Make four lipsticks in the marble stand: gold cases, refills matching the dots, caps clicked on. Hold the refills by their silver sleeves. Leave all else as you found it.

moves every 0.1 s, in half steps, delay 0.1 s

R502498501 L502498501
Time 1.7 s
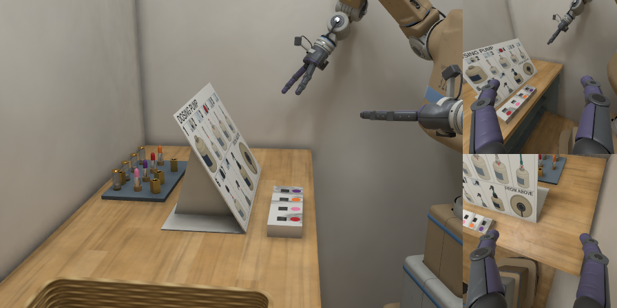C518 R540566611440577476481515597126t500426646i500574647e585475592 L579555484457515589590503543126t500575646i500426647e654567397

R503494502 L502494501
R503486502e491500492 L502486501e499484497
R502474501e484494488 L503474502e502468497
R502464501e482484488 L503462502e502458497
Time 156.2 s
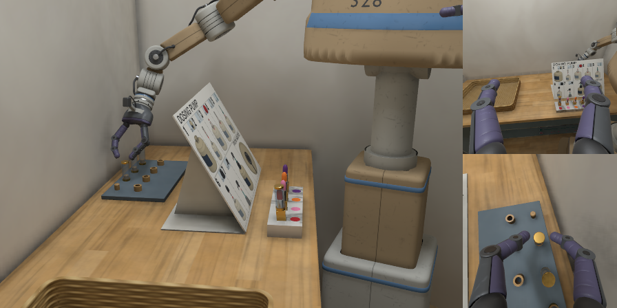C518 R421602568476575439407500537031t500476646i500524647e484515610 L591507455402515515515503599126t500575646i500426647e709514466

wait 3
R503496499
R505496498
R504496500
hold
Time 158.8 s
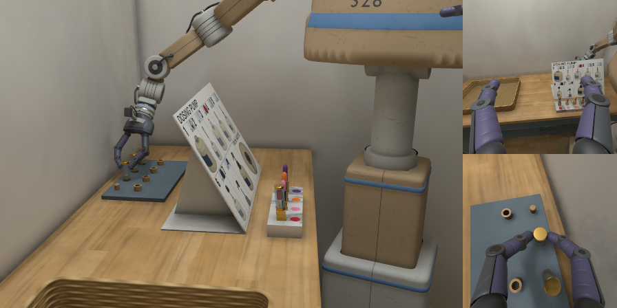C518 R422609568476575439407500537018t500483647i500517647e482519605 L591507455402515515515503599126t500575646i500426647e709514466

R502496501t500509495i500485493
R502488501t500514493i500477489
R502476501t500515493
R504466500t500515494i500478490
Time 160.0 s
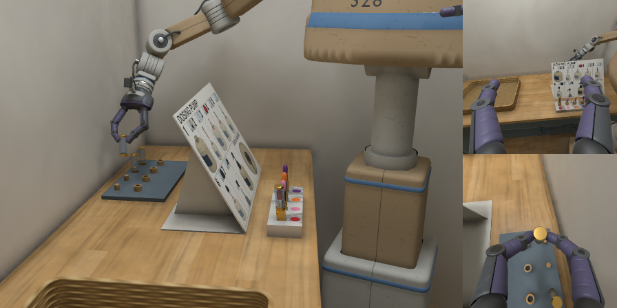C518 R426585553480568430404500528015t500484646i500515646e488511616 L591507455402515515515503599126t500575646i500426647e709514466

R528420426481486505500
R531420432482486504500
R534416434483486502500
R540418437484486500500e502510497
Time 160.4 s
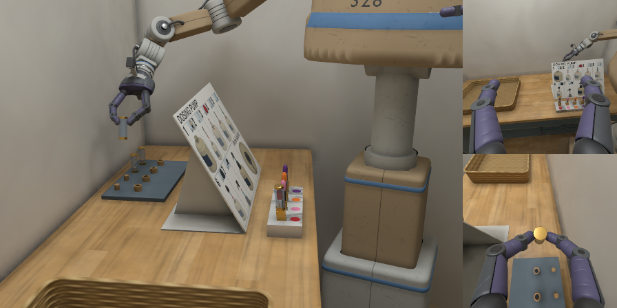C518 R431568536485558420402500518015t500484646i500515646e489511617 L591507455402515515515503599126t500575646i500426647e709514466

R545420440486486501500e503514495
R552422444487486502500
R560426446488486500500
R569436447491484500500
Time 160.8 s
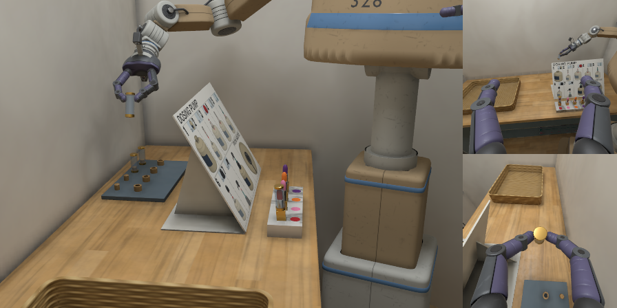C518 R441552523493550414400500509015t500484646i500515646e490513617 L591507455402515515515503599126t500575646i500426647e709514466

R577444449493484501500
R587452448493484501500
R593464449494486499500
R594484452496486500500
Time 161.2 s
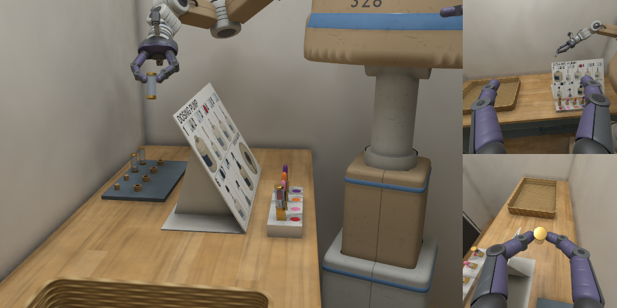C518 R457540511502546411400500498015t500484646i500515646e490515616 L591507455402515515515503599126t500575646i500426647e709514466

R595502452496486500500e500514488
R590522454496486500500
R586540457496488500500
R579558462497492498500
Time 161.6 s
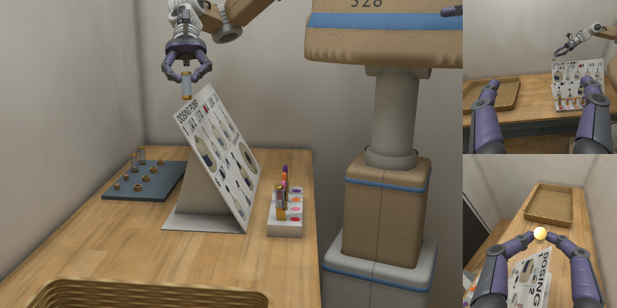C518 R477540501510543411401500488015t500484646i500515646e490518613 L591507455402515515515503599126t500575646i500426647e709514466

R573572468498494499500
R572580478500494500500e539546483
R570582489504494500500
R572584502512496502500
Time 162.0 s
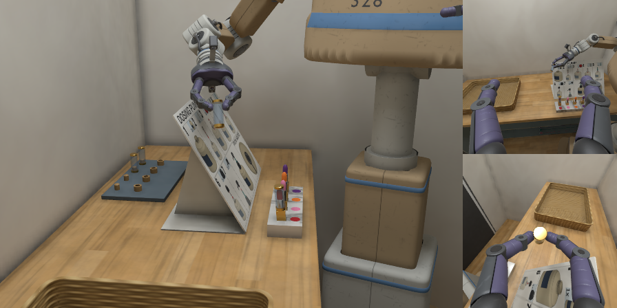C518 R492554493515542411401500483015t500484646i500515646e497529609 L591507455402515515515503599126t500575646i500426647e709514466

R573578513519498504500
R576568529523498504500
R578558541529498505500
R577548550533498507500
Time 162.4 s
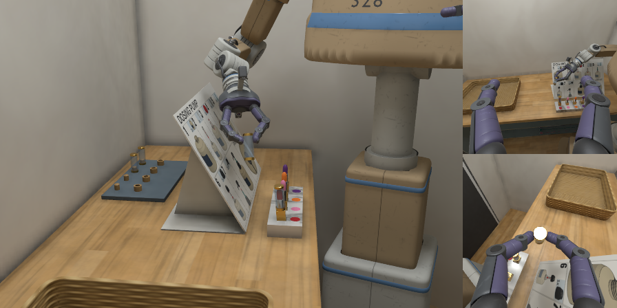C518 R508572495516552416402500481015t500484646i500515646e508535608 L591507455402515515515503599126t500575646i500426647e709514466

R570540551533500507500
R557534546529500505500
R543528538523500504500
R526522524514500503500
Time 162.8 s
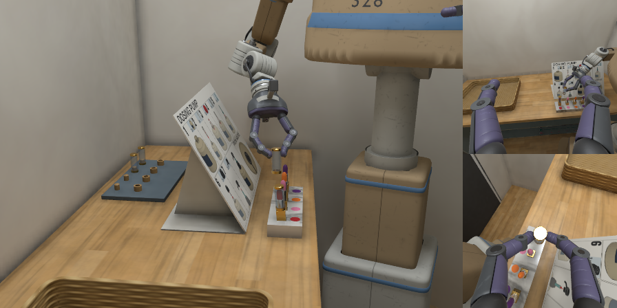C518 R523581505513570430402500481015t500484646i500515646e516536611 L592507455402515515515503599126t500575646i500426647e709514466

R513516514508500502500
R505510507
hold
hold
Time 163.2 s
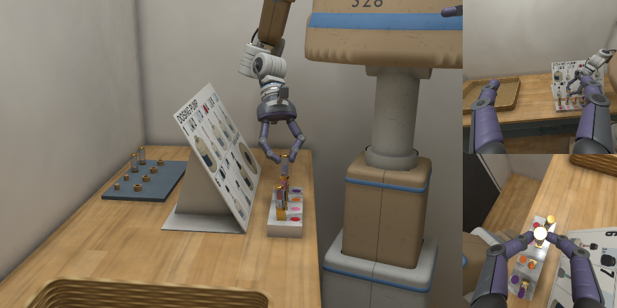C518 R526586509512576436402500481015t500484646i500515646e521536611 L592507455402515515515503599126t500575646i500426647e709514466

hold
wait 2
R496498503
hold
hold
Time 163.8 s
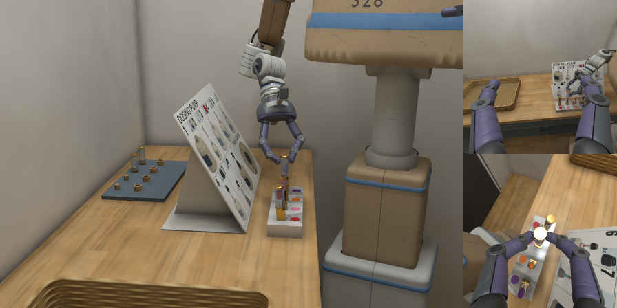C518 R526586509512576436402500481015t500484646i500515646e521536611 L592507455402515515515503599126t500575646i500426647e709514466

hold
R500500504
R500504504
R500512504
R501520503
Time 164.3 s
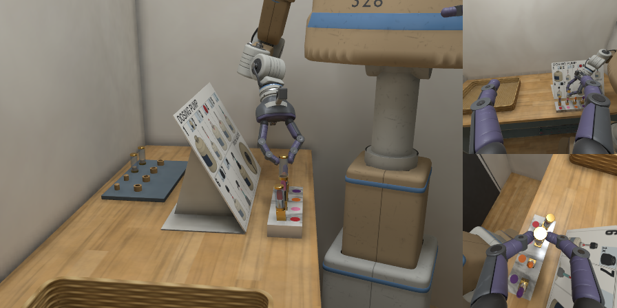C518 R526586509512576436402500481015t500484646i500515646e521536611 L591507455402515515515503599126t500575646i500426647e709514466

R501524503
R501524503
R501526503
R501526503
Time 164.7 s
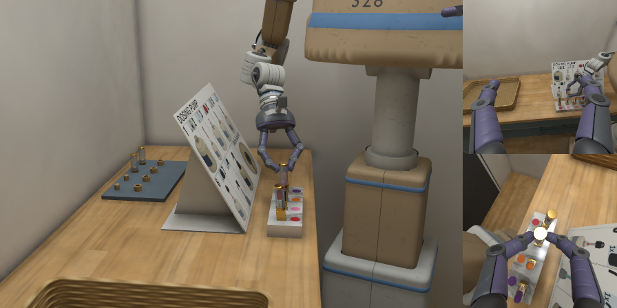C518 R526591509512576436402500481015t500484646i500515646e525537611 L592507455402515515515503599126t500575646i500426647e709514466

R499524502
R499522502
R499518502
R499512502
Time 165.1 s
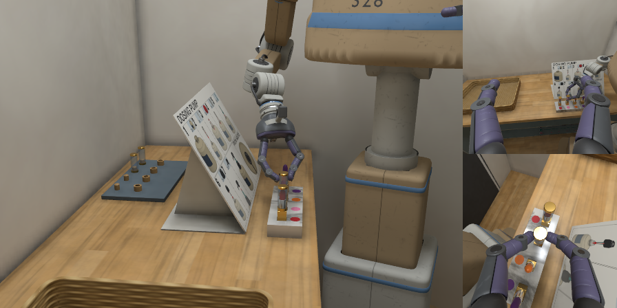C518 R526597509512576436402500481015t500484646i500515646e528538610 L592507455402515515515503599126t500575646i500426647e709514466

R501506503
hold
hold
hold
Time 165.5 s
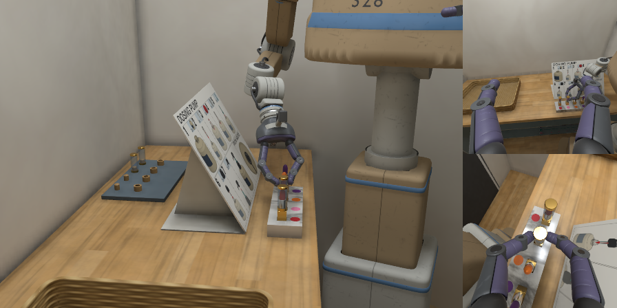C518 R526599509512575436402500481014t500484646i500515646e529538610 L592507455402515515515503599126t500575646i500426647e709514466

R499498502t500511495i500483493
R499496502t500504499i500494498
Rt500499500i500501500
R499496502t500497500i500503500
R499490502t500496500i500504500
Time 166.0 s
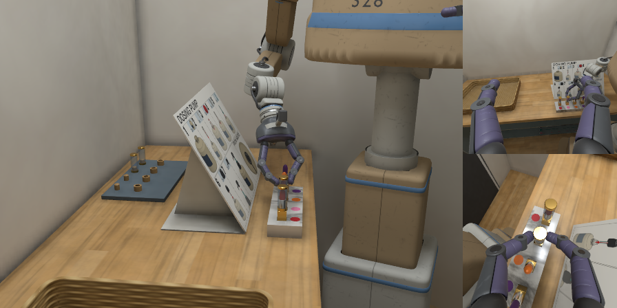C518 R526599509512576436402500481017t500483646i500517647e528538610 L592507455402515515515503599126t500575646i500426647e709514466

R499482502
R499476502
R499472502t500499500i500502500
R499476502t500499500
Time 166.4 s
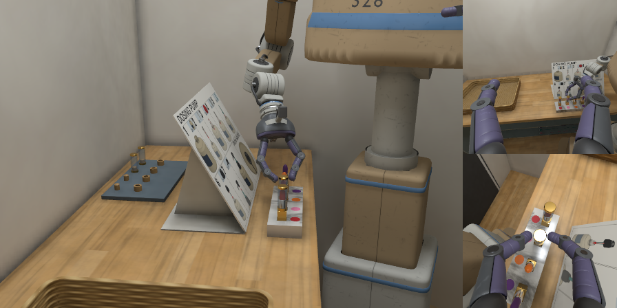C518 R526596509512576436402500481024t500479646i500520647e527538610 L592507455402515515515503599126t500575646i500426647e709514466

R500482500t500499500
R500488500
hold
hold
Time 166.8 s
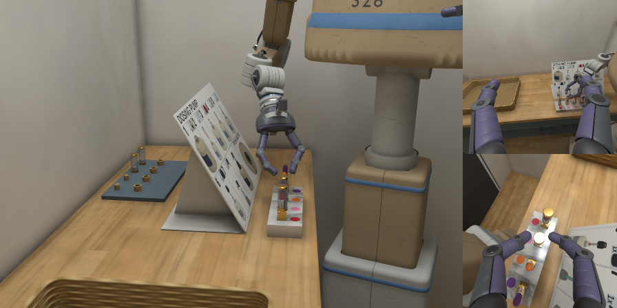C518 R526592509512576436402500481026t500478646i500521647e525537611 L592507455402515515515503599126t500575646i500426647e709514466

hold
R500498504t500505500i500495500
R500496504
R500496504t500505500i500495500
Rt500505500i500495500
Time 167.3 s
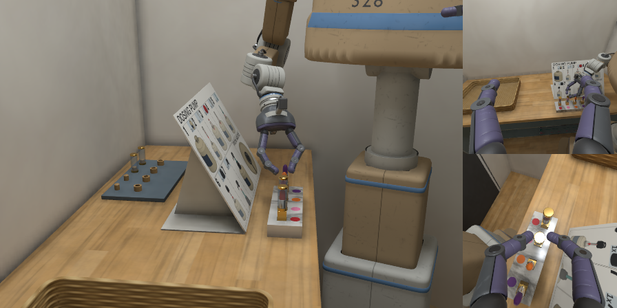C518 R526592509512576436402500481019t500483646i500518647e525537611 L592507455402515515515503599126t500575646i500426647e709514466

Rt500505500i500495500
R499500502t500505500i500495500
Rt500504500i500495500
R499500502t500505498i500492497
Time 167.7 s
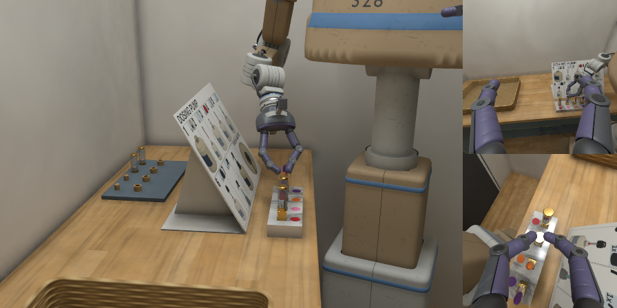C518 R526592509512576436402500481008t500488646i500513647e525537611 L592507455402515515515503599126t500575646i500426647e709514466

R501506503t500501500i500498500
R501512503t500507497i500490496
R501514503t500498501i500502501
R500516504t500499501
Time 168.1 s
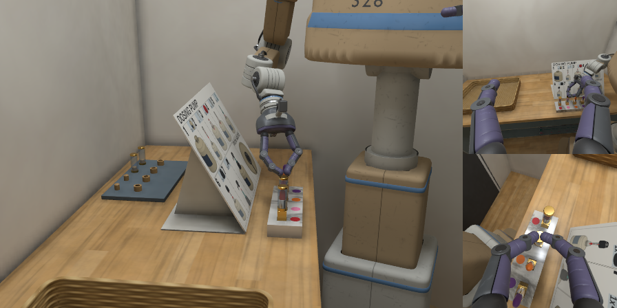C518 R526593509512575435402500481000t500492645i500507645e526537611 L592507455402515515515503599126t500575646i500426647e709514466

R498522503i500503502
R498524503i500504503
R498524503t500507497i500495499
R499522506t500513494i500487495
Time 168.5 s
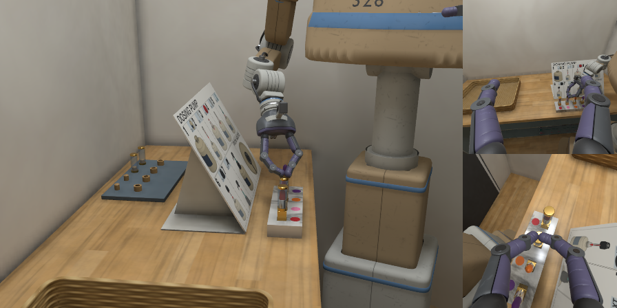C518 R526594509512574434402499481000t500490646i500505643e527537611 L592507455402515515515503599126t500575646i500426647e709514466

Rt500516492i500483492
Rt500518490i500481490
Rt500517491i500482490
Ri500481490
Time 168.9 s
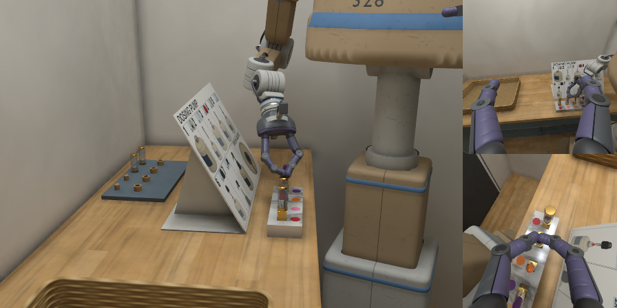C518 R527594509513574434402500481000t500492644i500503642e527537611 L592507455402515515515503599126t500575646i500426647e708514466

R495514504t500510494i500489495
R495508504t500497499i500505502
R495500504t500486502i500519505
R496490503t500485502i500521505
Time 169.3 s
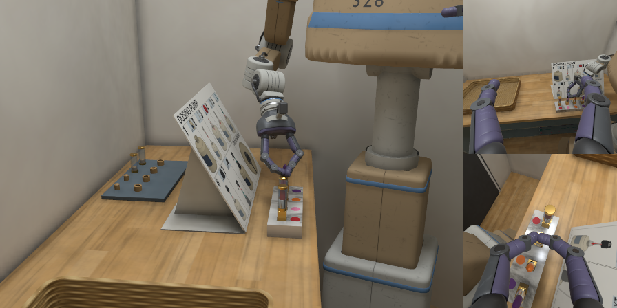C518 R526594509513575435402500481000t500490644i500503641e527537611 L592507455402515515515503599126t500575646i500426647e708514465

R496478500500500500500i500522505
R490470497498498499500i500517504
R475456488490496497500i500506501
R457444478484492496500i500500501
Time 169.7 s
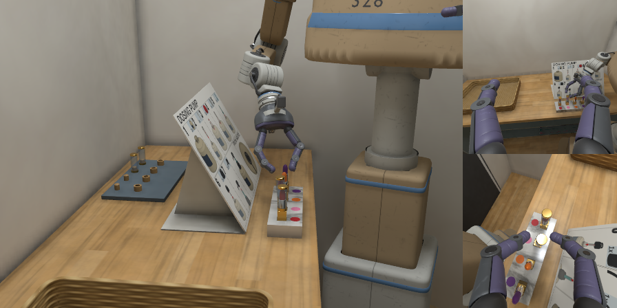C518 R525590508513575435402500480032t500476646i500525647e523537611 L592507455402515515515503599126t500575646i500426647e709514466

R439436470478490494500i500497499
R426432468476488494500
R424428471478490494500
R426422477482492495500
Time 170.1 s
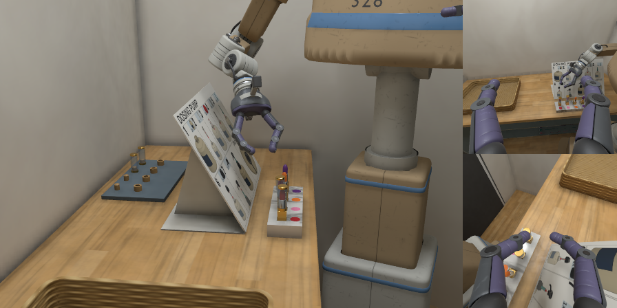C518 R511576502521563426404500473031t500476646i500523646e504532609 L591507455402515515515503599126t500575646i500426647e709514466

R428420485488496498500
R428418494492500498500
R428418506496502500500e452450503
R427422516500506500500e466452508
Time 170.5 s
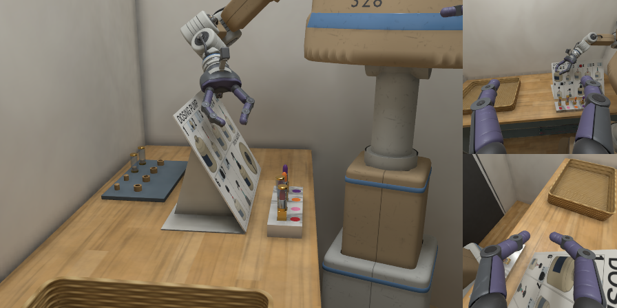C518 R496559499524557421404500471030t500476646i500523646e488523608 L591507455402515515515503599126t500575646i500426647e709514466

R421434527502512501500
R415444537503514502500
R412460547503518502500
R411478553502520501500
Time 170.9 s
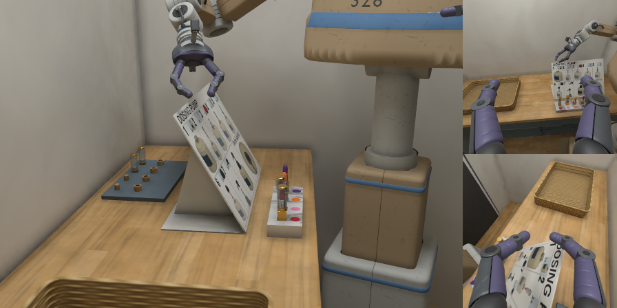C518 R478546505518559421402500479030t500476646i500523646e483513611 L591507455402515515515503599126t500575646i500426647e709514466

R408496558502522501500
R411508560502524501500
R416520561500524500500
R416532563500524500500
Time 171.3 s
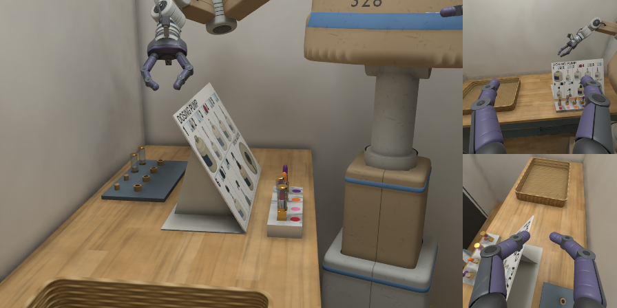C518 R459545517505559420400501494030t500476646i500523646e487512615 L591507455402515515515503599126t500575646i500426647e709514466

R423542564501524503500e522504514
R429550566501524503500e522504514
R439558564502524501500
R445566566502522501500
